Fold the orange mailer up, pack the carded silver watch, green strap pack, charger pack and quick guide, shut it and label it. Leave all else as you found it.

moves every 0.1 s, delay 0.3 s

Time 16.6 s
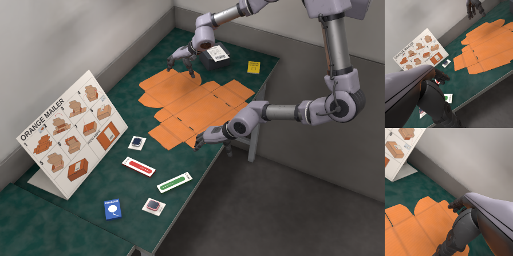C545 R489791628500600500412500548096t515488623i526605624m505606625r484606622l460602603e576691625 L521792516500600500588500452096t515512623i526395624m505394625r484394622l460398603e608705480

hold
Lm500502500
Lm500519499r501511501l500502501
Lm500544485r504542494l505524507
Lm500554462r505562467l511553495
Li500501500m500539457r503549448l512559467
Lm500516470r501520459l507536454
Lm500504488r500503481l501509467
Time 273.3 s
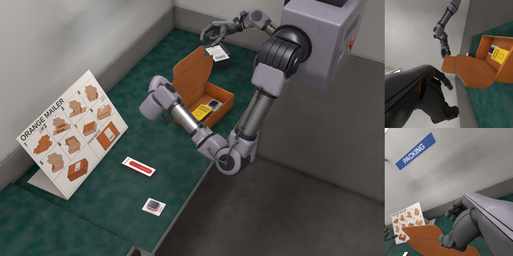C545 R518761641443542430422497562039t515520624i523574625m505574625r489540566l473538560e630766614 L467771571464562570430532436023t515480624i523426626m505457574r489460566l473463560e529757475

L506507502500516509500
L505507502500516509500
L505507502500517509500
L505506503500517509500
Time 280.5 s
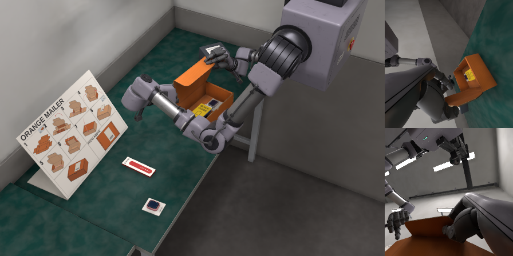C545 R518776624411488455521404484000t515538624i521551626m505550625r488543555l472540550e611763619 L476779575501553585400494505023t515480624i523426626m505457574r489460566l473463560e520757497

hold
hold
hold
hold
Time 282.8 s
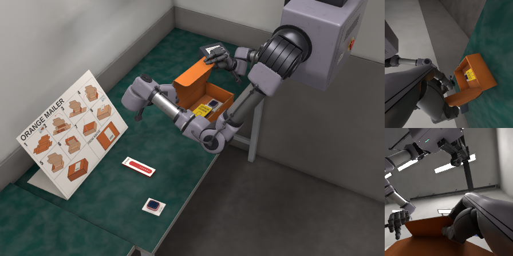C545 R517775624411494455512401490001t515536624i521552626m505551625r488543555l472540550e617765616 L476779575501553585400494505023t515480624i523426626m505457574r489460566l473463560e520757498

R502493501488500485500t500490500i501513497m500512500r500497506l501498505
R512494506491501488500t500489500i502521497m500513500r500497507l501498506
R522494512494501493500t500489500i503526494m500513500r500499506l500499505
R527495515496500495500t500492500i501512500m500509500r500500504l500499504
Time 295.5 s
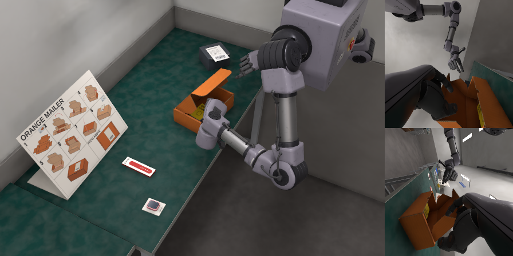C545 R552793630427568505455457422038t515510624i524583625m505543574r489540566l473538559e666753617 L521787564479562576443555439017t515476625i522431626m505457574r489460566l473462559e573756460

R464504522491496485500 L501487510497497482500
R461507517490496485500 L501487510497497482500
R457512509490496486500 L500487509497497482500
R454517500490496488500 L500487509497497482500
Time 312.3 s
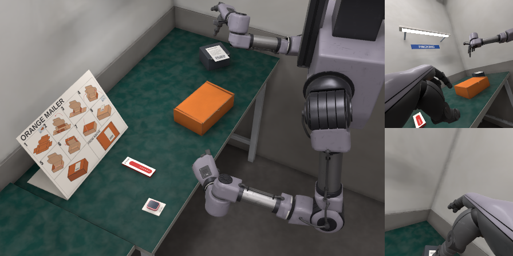C545 R529750666465577554503443582096t515488623i526604625m505606626r489540566l473538559e626746609 L516793500508569572542563435032t515486625i523421626m505456575r489460566l473463559e597765428

R516515496515494493500
R514515495512494493500
R510513494510494493500
R508511495508494494500
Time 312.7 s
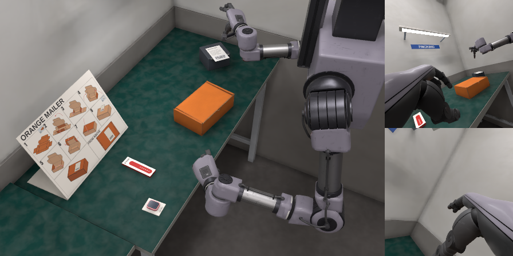C545 R538754667468561573494422563096t515488623i526604625m505606626r489540566l473538559e637744608 L516793500508569572542563435032t515486625i523421626m505456575r489460566l473463559e597765428

R506509495505495496500
R504506497503497497500
R502504499
hold
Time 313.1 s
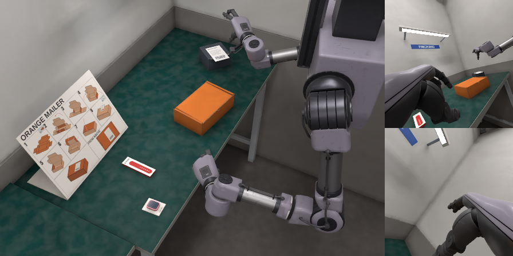C545 R542759665467554578482416550096t515488623i526604625m505606626r489540566l473538559e643741608 L516793500508569572542563435032t515486625i523421626m505456575r489460566l473463559e597765428

R500500500
hold
hold
hold
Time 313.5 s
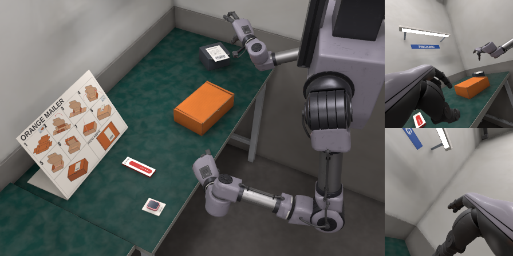C545 R543760664467553578479415549096t515488623i526604625m505606626r489540566l473538559e644741607 L516793500508569572542563435032t515486625i523421626m505456575r489460566l473463559e597765428

R500518500t500507502i500497501m500498500
R500536500t500511502i499493501m500494500
R500546499t499513501i499491501m500491500
R500544499t499511500i499492500m500490500
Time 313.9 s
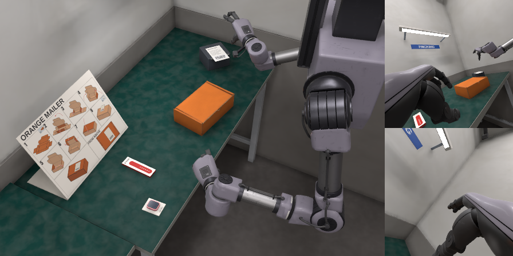C545 R543762664467553578479415549096t516490624i526604625m505605626r489540566l473538559e643742606 L516793500508569572542563435032t515486625i523421626m505456575r489460566l473463559e597765428

R500544500t500508499i500497498m500490500
R500544500t500508500m500490500
R500542499499500500500t500509500i500498499m500489500
R500537500t500511500i499494500m500489500
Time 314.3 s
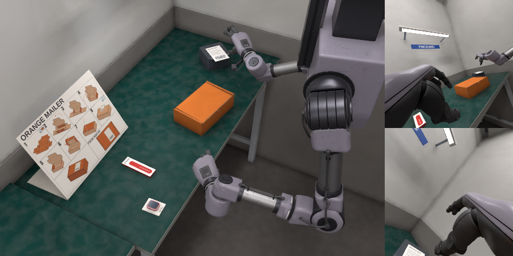C545 R543782664467553579480415548072t515505625i524591627m505593626r489540566l473538559e638752596 L516793500508569572542563435032t515486625i523421626m505456575r489460566l473463559e597765428

R500525500t500510500i499491500m500489500
R500512500t500502500i499490500m500495500
Rt500502500i499490500m500495500
Rt500500499i500501500m500498500
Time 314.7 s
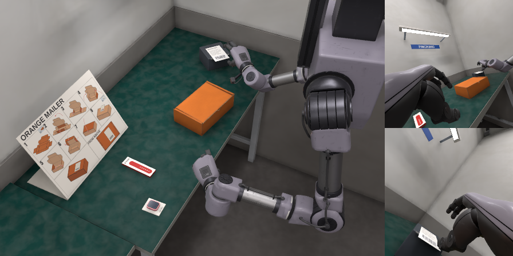C545 R543797664467553578480415549050t515517625i524585626m505579626r489540566l473538559e632757591 L516793500508569572542563435032t515486625i523421626m505456575r489460566l473463559e597765428

Rt500508499i500500499m500494499r500500499l500500499
Rt500501500i500496500m500499500r500499500l500499500
R500502502t500502500i500496500m500498500
R497510508t500498500i500499500m500501500r500500501l500500501
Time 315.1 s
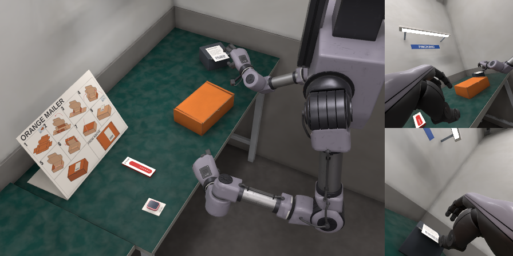C545 R543798664467553578480415549042t515520624i523580626m505574625r489540566l473538559e632757591 L516793500508569572542563435032t515486625i523421626m505456575r489460566l473463559e597765428

R494518516t500499500i500498500
R492521519
R492522520
R493519519
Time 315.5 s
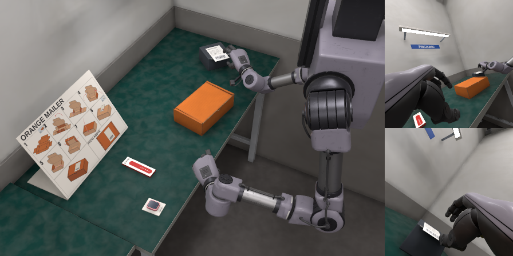C545 R542802667467553578480415549039t515520624i523576625m505573625r489540566l473537560e627757592 L516793500508569572542563435032t515486625i523421626m505456575r489460566l473463559e597765428

R493513517
R494507515
R495505513
R497503508
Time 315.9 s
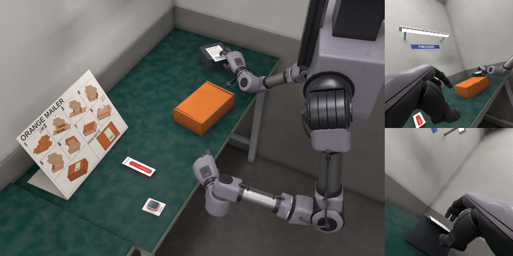C545 R538810676467553578480415549039t515520624i523574626m505574625r489540566l473538560e616758595 L516793500508569572542563435032t515486625i523421626m505456575r489460566l473463559e597765428

R498501503
hold
Rt500501500i500497500m500498500
Rt500504500i499494500m500495500
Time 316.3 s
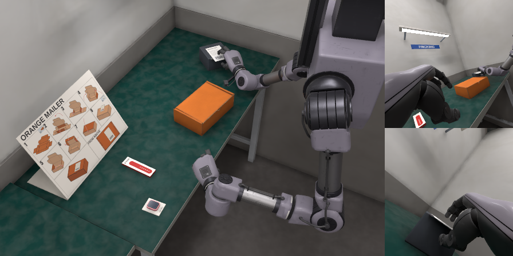C545 R537811679467553578480415549039t515520624i523574626m505574625r489540566l473538560e612757596 L516793500508569572542563435032t515486625i523421626m505456575r489460566l473463559e597765428

Ri499494500
Rt500504500i499494500m500495500
Rt500504500i499494500m500495500
Rt500504500i499494500m500495500
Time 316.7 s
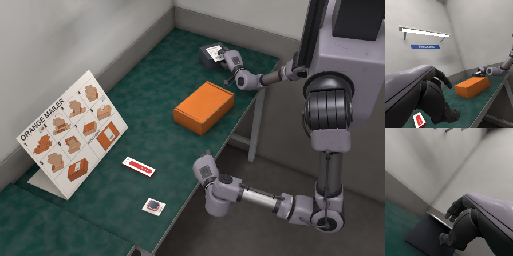C545 R537811679467553578480415549031t515523624i522569626m505570625r489540566l473538560e612757596 L516793500508569572542563435032t515486625i523421626m505456575r489460566l473463559e597765428

Rt500504500i499494500m500495500
Rt500504500i499493499m500495500
Rt500504500i499493499m500495500
Rt500504500i499494500m500495500
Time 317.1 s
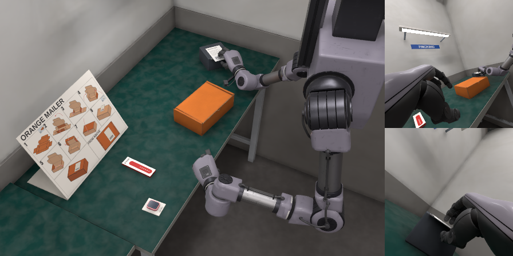C545 R537811679467553578480415549020t515527624i522561626m505563625r489540566l473538560e612757596 L516793500508569572542563435032t515486625i523421626m505456575r489460566l473463559e597765428

Rt500504500i500499500m500495500
Rt500504500i500501500m500495500
Rt500505500m500495500
Rt500505500m500500499
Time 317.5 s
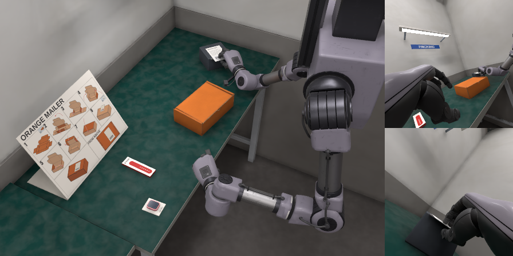C545 R537811679467553578480415549009t515532624i521556626m505557625r489540566l473538560e612757596 L516793500508569572542563435032t515486625i523421626m505456575r489460566l473463559e597765428

Rt500505500m500500499
Rt500505500
Rt500505500
Rt500503499i500496499m500497499r500500499l500500499
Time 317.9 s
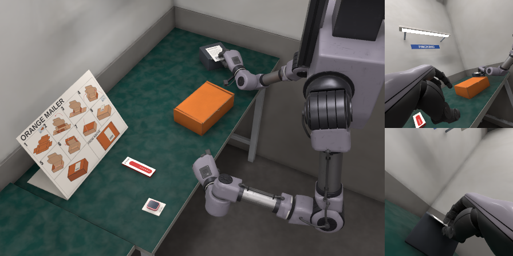C545 R537811679467553578480415549004t515538624i521557626m505557626r489540566l473538560e612757596 L516793500508569572542563435032t515486625i523421626m505456575r489460566l473463559e597765428

Rt501507497i500494498m500495498r500500497l500500498
Rt501510496i499492498m500493497l500500497
R500500500i499494498r500500497
R501495499t501508497m500493497r500500497l500500498
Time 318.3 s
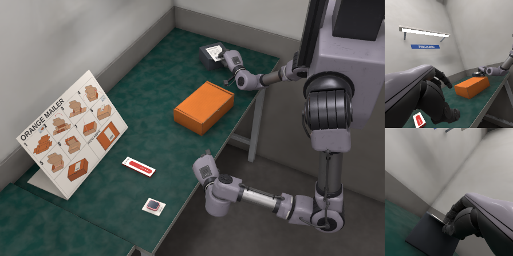C545 R537811679467553578480415549001t515540624i521556625m505557626r489540565l473538559e612757596 L516793500508569572542563435032t515486625i523421626m505456575r489460566l473463559e597765428

R501489497t501507497i500494497r500500497l500500498
R503483495t501507497i499493497r500500497l500500498
R504480491i500494498r500501497l500500498
R504475491
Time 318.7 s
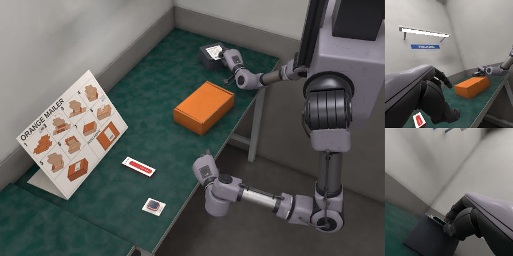C545 R537808679467553578480415549000t515542623i521555625m505555625r489540561l473538556e614757597 L516793500508569572542563435032t515486625i523421626m505456575r489460566l473463559e597765428

R504472491r500501497l500501498
R505469490
R505467489
R505462489r500501499l500501498
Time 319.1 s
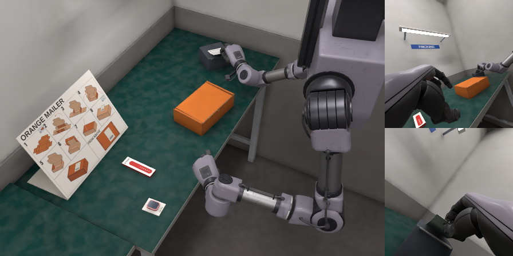C545 R539798675467554578479416549000t515542623i521554625m505553624r488541558l473538554e625756597 L516793500508569572542563435032t515486625i523421626m505456575r489460566l473463559e597765428

R504462490
R503474494
R501487497
hold
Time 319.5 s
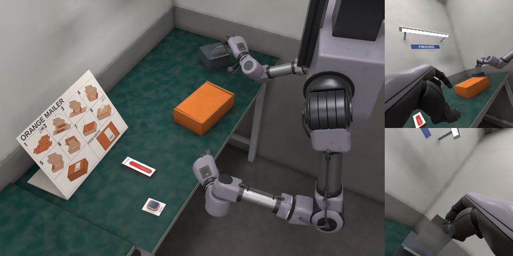C545 R541783670467554578479416550000t515542623i521554625m505553624r488542556l472539551e635751599 L516793500508569572542563435032t515486625i523421626m505456575r489460566l473463559e597765428

R500499500
hold
hold
R491500481496495497500
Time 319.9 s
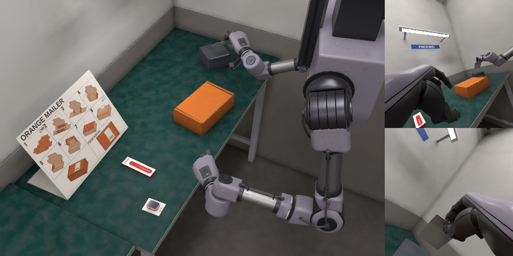C545 R541779670467553578479415549000t515542623i521554625m505553624r488542556l472539551e636750600 L516793500508569572542563435032t515486625i523421626m505456575r489460566l473463559e597765428

R482500462492491494500
R478500453491489493500
R478499454491489493500
R479499455491489493500
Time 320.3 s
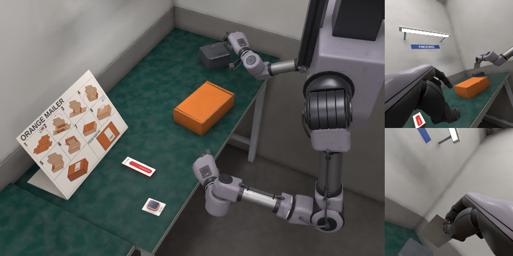C545 R537780662465559573473419552000t515542623i521554625m505553624r488542556l472539551e638751597 L516793500508569572542563435032t515486625i523421626m505456575r489460566l473463559e597765428

R479499454490488493500
R478500453490488493500
R478499455490488493500
R478499455490489493500
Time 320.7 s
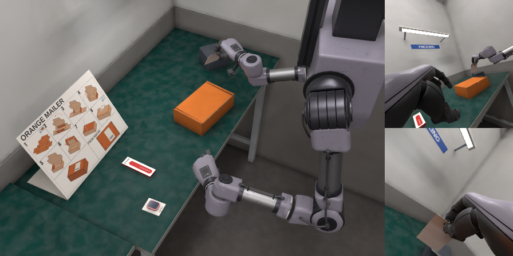C545 R528780642461572558456430557000t515542623i521554625m505553624r488542556l472539551e637757586 L516793500508569572542563435032t515486625i523421626m505456575r489460566l473463559e597765428

R478500456491489493500
R478500457491489493500
R481499461492490493500
R488499475495493495500
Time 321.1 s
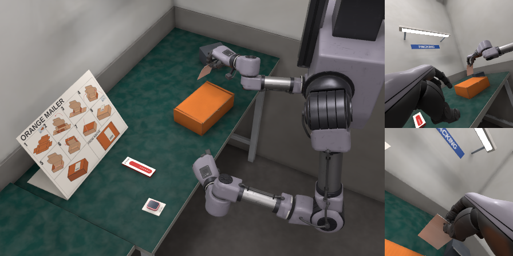C545 R519780622461583541441444558000t515542623i521554625m505553624r488542556l472539551e630764568 L516793500508569572542563435032t515486625i523421626m505456575r489460566l473463559e597765428

R494500488497496498500
R499501497
hold
hold
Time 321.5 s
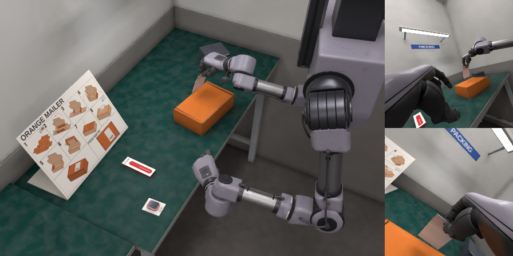C545 R513780610463588529431453555000t515542623i521554625m505553624r488542556l472539551e622767556 L516793500508569572542563435032t515486625i523421626m505456575r489460566l473463559e597765428

R499508499
R498516498500501500500
R499518498
R500515499
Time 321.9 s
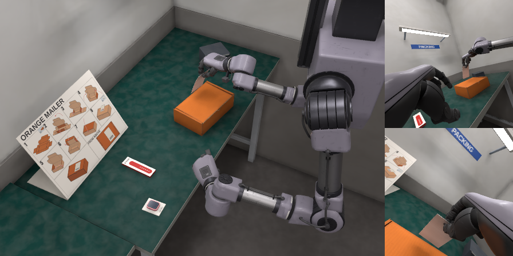C545 R512781610463588529431453555000t515542623i521554625m505553624r488542556l472539551e622767556 L516793500508569572542563435032t515486625i523421626m505456575r489460566l473463559e597765428

R505512496
R511511492
R514512489m500498499r500501500l500501500
R513512490
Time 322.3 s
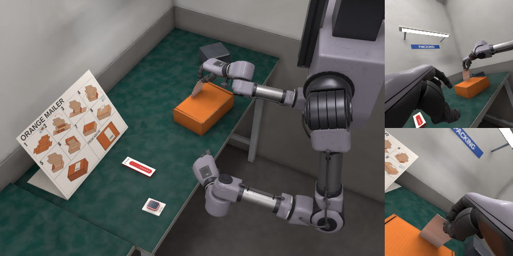C545 R513788609463588529432453556000t515541623i521553625m505553624r488542556l472539551e623767554 L516793500508569572542563435032t515486625i523421626m505456575r489460566l473463559e597765428

R512512490
R512513491
R511515491
R509516493
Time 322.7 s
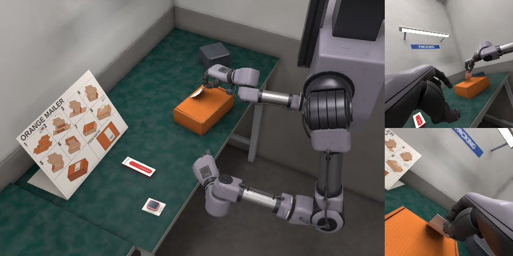C545 R518793605463588529432453556000t515542623i521553625m505553624r488543556l472540551e629765550 L516793500508569572542563435032t515486625i523421626m505456575r489460566l473463559e597765428

R507517494
R506517495t501506498i500497498
R502516499t500502500i500499500m500499500
R497514503t500499500i500501500m500501500
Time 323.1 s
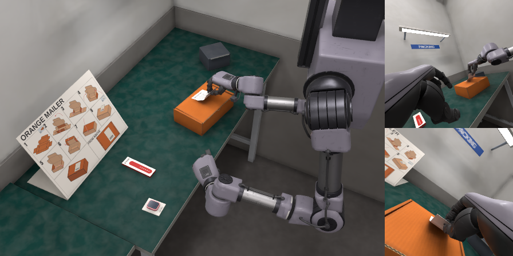C545 R522799601463588529432453556000t515542623i521553625m505553624r488543556l472540551e633764548 L516793500508569572542563435032t515486625i523421626m505456575r489460566l473463559e597765428

R495509504
R497505503t500499500i500501500m500501500
Rt500498500i500501500m500501500
R501502500t500495501i500503500m500503500
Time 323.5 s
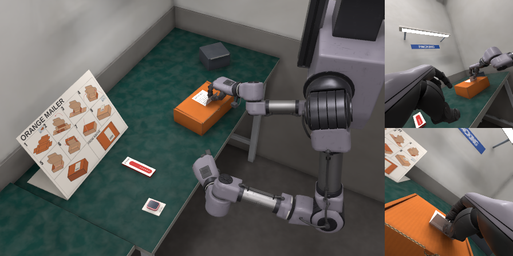C545 R522805602463588529432453556000t515541623i521555625m505555624r488543556l472540551e633764550 L516793500508569572542563435032t515486625i523421626m505456575r489460566l473463559e597765428

Rt500489501i501508500m500507500r500499503l500499502
Rt500482501i501511500m500510500r500497506l500499504
Rt499478501i501510500m500510500r500497507l500499504
Rt499479502m500506501r500498506l500499505
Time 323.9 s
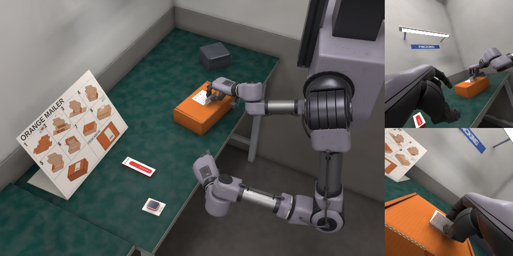C545 R522805602463588529432453556003t516540622i522559625m505559625r488543556l472540551e633765551 L516793500508569572542563435032t515486625i523421626m505456575r489460566l473463559e597765428

R501502500499500497500t499482502r500500504l500499504
R501500500496500494500l500499503
R503499499493501491500t499495501l500499502
R504499497492500490500t499499501r500500501
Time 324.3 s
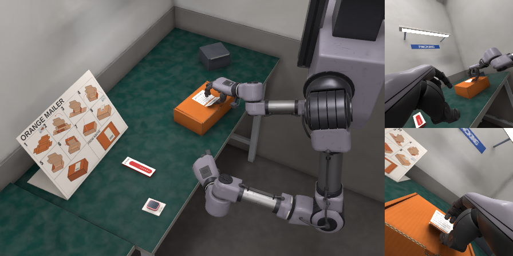C545 R522806602464589529431454556034t516519624i522569625m505568625r489540564l473538557e632765550 L516793500508569572542563435032t515486625i523421626m505456575r489460566l473463559e597765428

R503498497492500489500t499502500
R502498497492500489500t499504500
R501500498492500490500t499505500
R500503500492500490500t500505500
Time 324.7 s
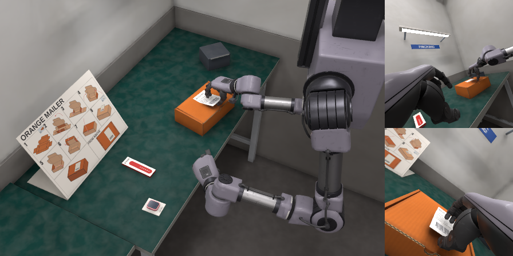C545 R524805601477595519426470560037t515516625i522569625m505568626r489540566l473537559e628765548 L516793500508569572542563435032t515486625i523421626m505456575r489460566l473463559e597765428

R499504501492500489500t501504500
R498504502492500489500t501504500
R497504502491500489500
R497505501491500489500t500503500
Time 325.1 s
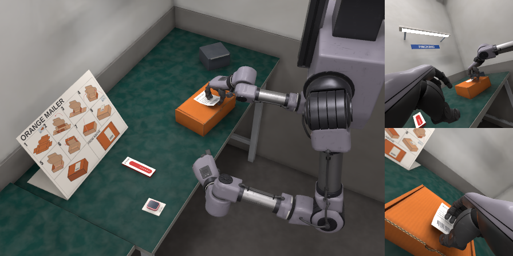C545 R524807600491599507423489563031t514522625i522569625m505568626r489540566l473537559e622767551 L516793500508569572542563435032t515486625i523421626m505456575r489460566l473463559e597765428

R499504500494500492500t501498499i500504500m500504499
R501503499497500496500t501494499i501507501m500508500
R504503497t501491499i501510501m500511500
R506503496t501489500i501512501m500511501
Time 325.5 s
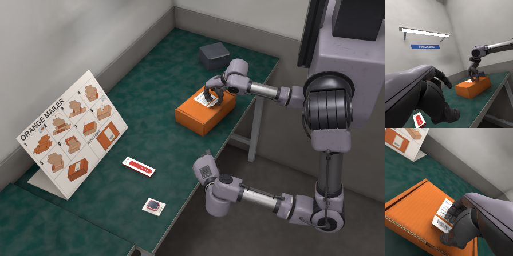C545 R524808600505600495423507563030t514523625i522569625m505568625r489540566l473537559e616768557 L516793500508569572542563435032t515486625i523421626m505456575r489460566l473463559e597765428

R506503495t500496500i501512500
R505503496m500506501
R505504496t500499500i501510500m500506500
R506504495t500496500i501510500m500508500
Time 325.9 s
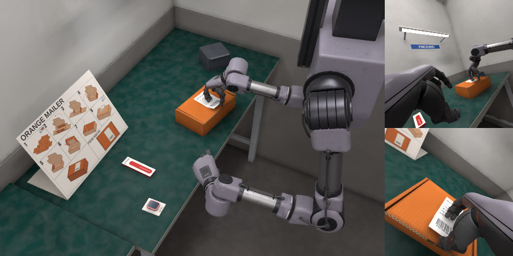C545 R525808599506600495423508563049t515514624i523577625m505579625r489540566l473537559e617768556 L516793500508569572542563435032t515486625i523421626m505456575r489460566l473463559e597765428

R506504494i501509500
R506504494m500504501
R507504494i500503500m500500501
R510504492i500500501
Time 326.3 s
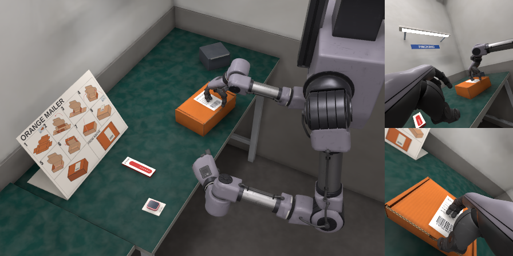C545 R527808597506600495423508563060t515512624i524587625m505588624r489540566l473537559e618767554 L516793500508569572542563435032t515486625i523421626m505456575r489460566l473463559e597765428

R512505490i499495500m500495501
R513505490i499493500m500494501
R506505495i499494500m500493501
R495505505m500493501
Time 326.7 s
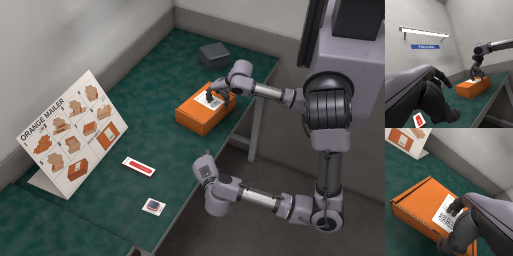C545 R530808595505600495423507563063t515511624i524589625m505590625r489540566l473537559e621767551 L516793500508569572542563435032t515486625i523421626m505456575r489460566l473463559e597765428

R485504512m500493501
R482503515
R480503516i500505500
R480503517m500504501
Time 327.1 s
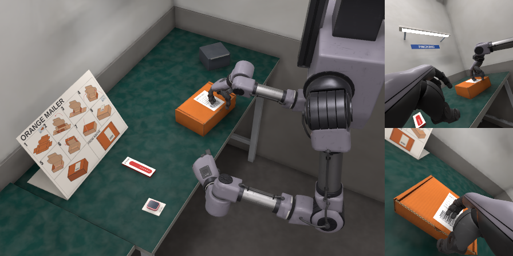C545 R528808596506600495423508563053t515511624i523579625m505579625r489540566l473537559e619767553 L516793500508569572542563435032t515486625i523421626m505456575r489460566l473463559e597765428

R480503517i501508501m500506501
R480503517m500507501
R486493512i501508501m500508501
R494476505i501509500m500507501
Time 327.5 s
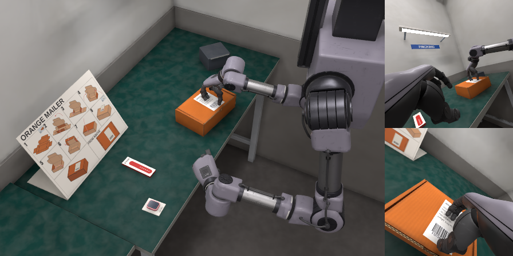C545 R520808603506600495422508563052t515511624i523579625m505577625r489540566l473537559e611768561 L516793500508569572542563435032t515486625i523421626m505456575r489460566l473463559e597765428

R502461498501500501500t500499501i500502500m500503500
R509456493503500503500t500495501i500502500m500503500
R512459491503500504500t500492500i500504500m500506499
R512461490503500504500t500490500i501507500m500509500
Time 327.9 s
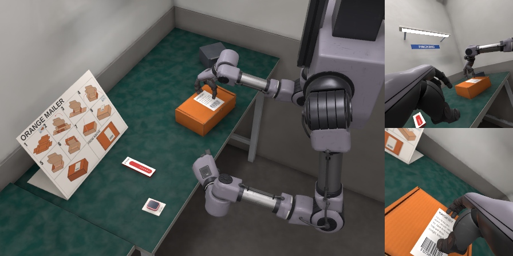C545 R517798606506600495423508563061t515510624i524587625m505586626r489540566l473537559e607767565 L516793500508569572542563435032t515486625i523421626m505456575r489460566l473463559e597765428

R510469493502500503500t500491500i501507500m500508500
R505482496t500495500
R502494499
hold
